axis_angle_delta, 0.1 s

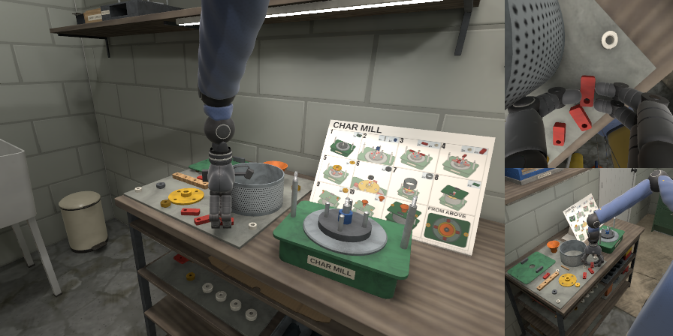R 737 -185 19, 1 0 -100, -64 -77 -1, 20, tips 0 -23 159, 15 19 160, -15 19 160. Base. Camera 351 -758 433, 61 71 -35, 76 -65 1

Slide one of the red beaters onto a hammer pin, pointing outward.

position: 0.0 0.0 0.0; gripper: 1.5; thumb: 0.0 -0.2 0.0; index: 0.0 -0.6 0.0; middle: 0.0 -0.6 0.0
base: 0.0 0.0 0.0
